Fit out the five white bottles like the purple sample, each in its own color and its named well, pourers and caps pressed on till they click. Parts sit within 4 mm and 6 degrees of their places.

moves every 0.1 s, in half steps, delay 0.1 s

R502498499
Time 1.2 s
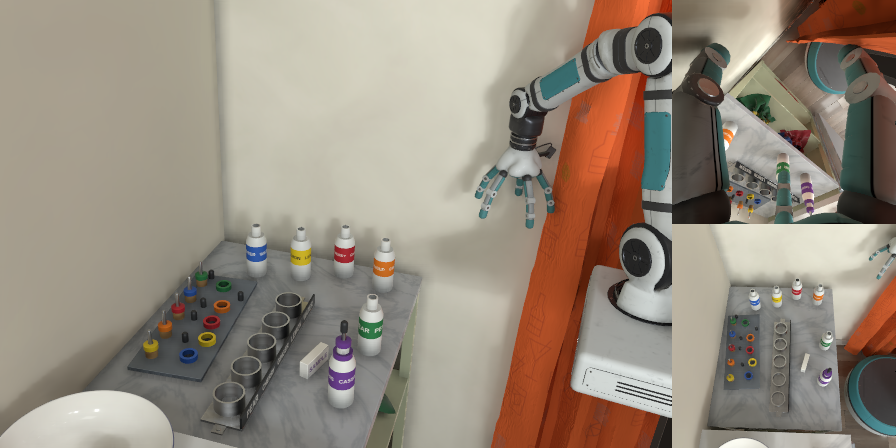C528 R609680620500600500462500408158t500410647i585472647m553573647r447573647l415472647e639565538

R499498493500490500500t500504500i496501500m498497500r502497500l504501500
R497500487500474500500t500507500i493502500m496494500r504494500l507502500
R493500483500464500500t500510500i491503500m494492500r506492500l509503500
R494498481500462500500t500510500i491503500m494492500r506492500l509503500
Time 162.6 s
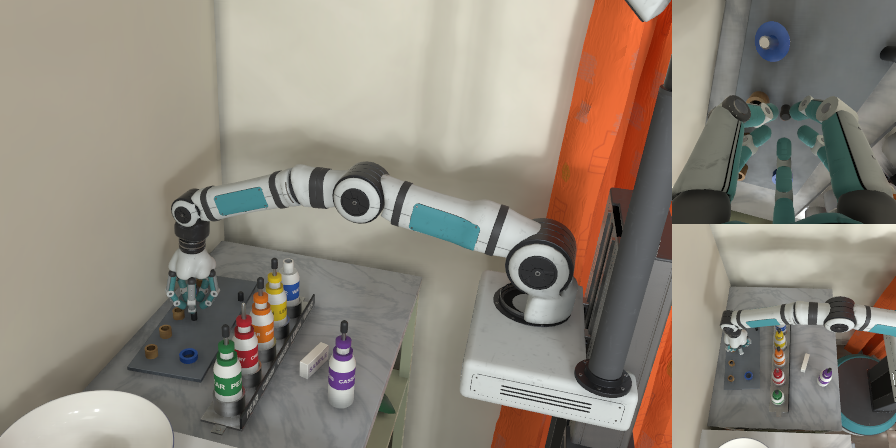C528 R422738591494600502570506428031t500477646i522493646m514519646r486519646l479493646e517645556

R503530501t500504500i496501500m497497500r502497500l505502500
R503518501t500504500i496502500m497496500r502497500
R503506501t500504500i496502500r502497500l505501500
Rt500504500i496502500m497496500r502497500l505502500
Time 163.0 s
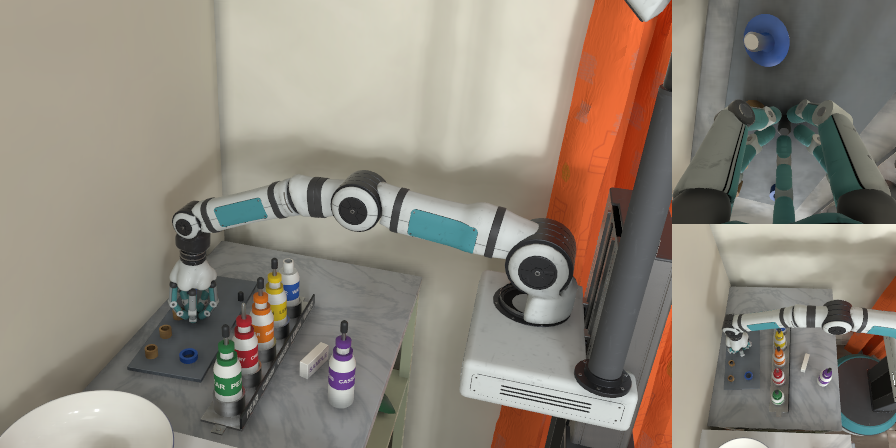C528 R422744591494600502570506428022t500482646i518494646m511515647r488516646l483495647e517649556

Rt500504500i496501500m497496500r503497500l505502500
Rt500504500i495501500m497496500r503496500l505502500
Rt500505500i495501500m497496500l505502500
Rt500499500i499500500m500500499r503496500l501500499
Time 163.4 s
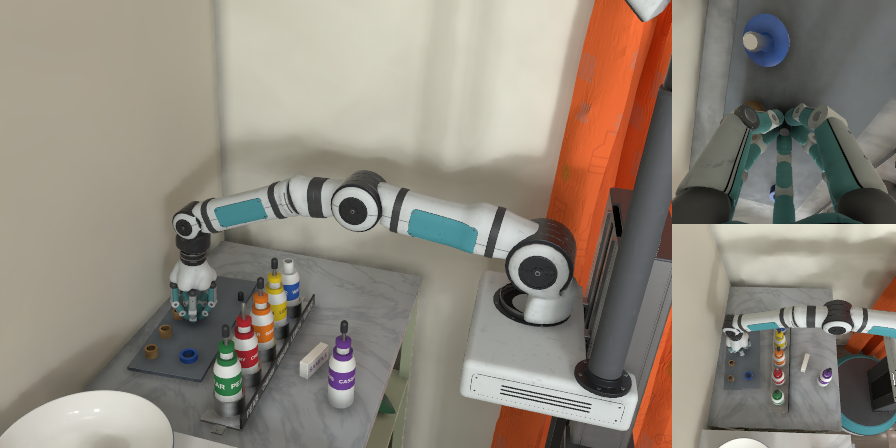C528 R422744591494600502570506428013t500486647i514495647m509512647r491513647l487496648e517649556

Rt500499500i500500499m500500499r503496500
Rt500503499i496501498m497496498r501498499l506501498
Rt500509497i489503495m493490495r504494495l512504495
Rt500512494i484505491m490486491r507490491l517506491
R503492501t500512493i483506490m489485489r509488490l519506488
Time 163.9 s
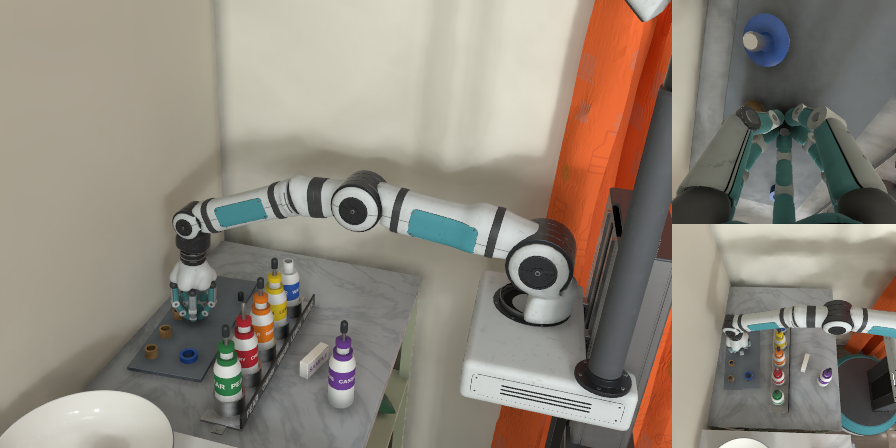C528 R422744591494600502570506428011t500487647i514496647m508512647r492511647l488496648e517649556

R503472501i483505490
R507450493r508488492
R522438472r508489492
R538436452499500498500
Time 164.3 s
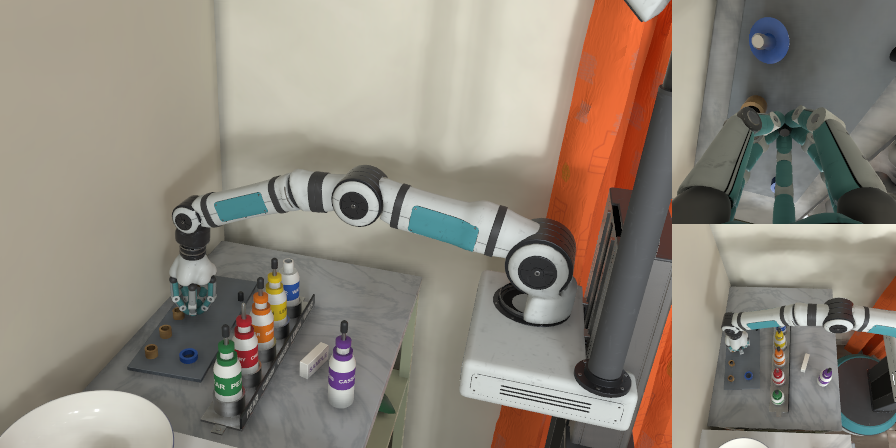C528 R422739591494600502570506428009t500488647i513497647m508511647r493510646l489497648e517644556

R545436442
R547438438
R549438437499500498500
R551438436
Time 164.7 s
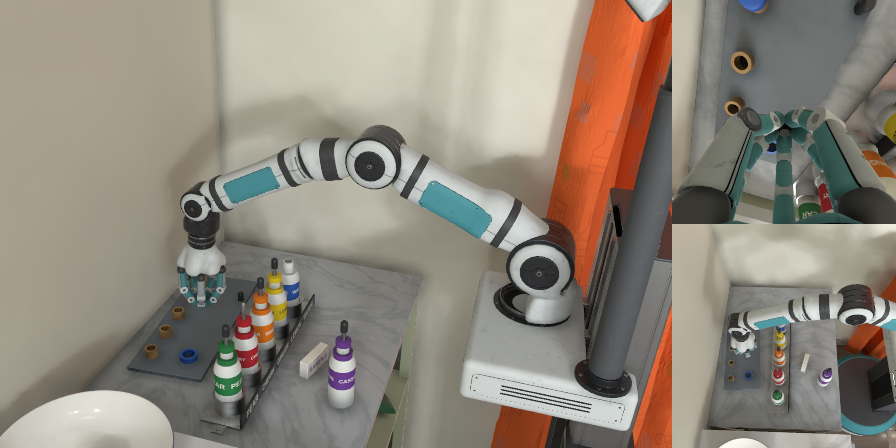C528 R431725578494600502570505428009t500488647i513497647m508511647r493510646l489497648e524621550

R549440437
R549440437498500497500r508490493l518507488
R549440437
R549438437
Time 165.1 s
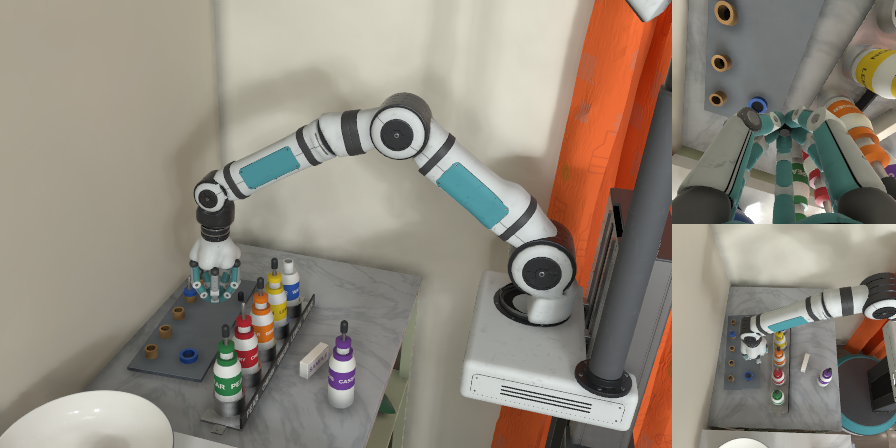C528 R441712564495600502570505428009t500488647i513497647m508511647r493510646l489497647e533604542

R549438437
R547440438
R546444439499500496500
R545450445i483503490m488486489
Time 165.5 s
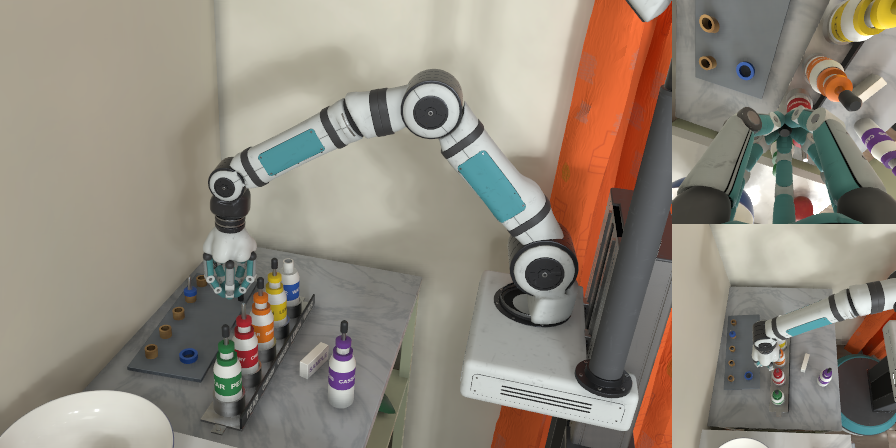C528 R451699550495600502570504428009t500488647i513497647m508511647r493511646l489497647e545591535

R533468460
R522486475
R510496490
hold
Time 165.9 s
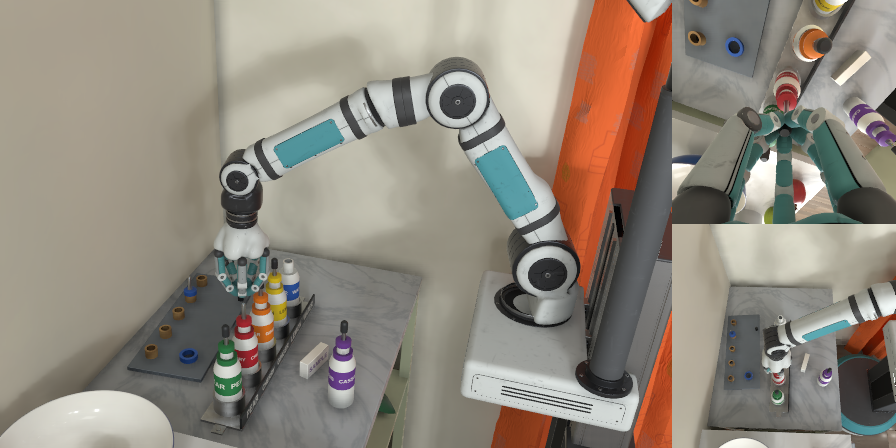C528 R459692540497600502570503428009t500488646i513497647m507511647r493511646l489497647e552586531

R503498501
Rr508491493l519507487
hold
R502508503
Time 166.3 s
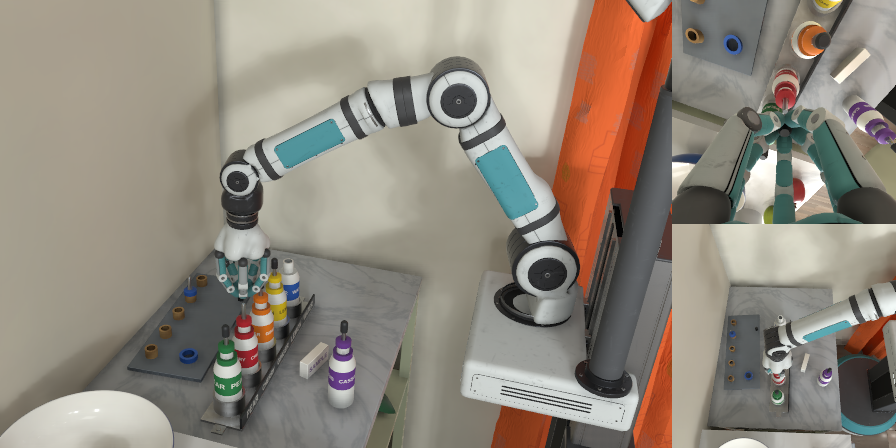C528 R459692540497600501570503428009t500488646i513497647m507511647r493511646l489497647e552586531

R501516504501500502500
R502518503
R504514502
R504512502
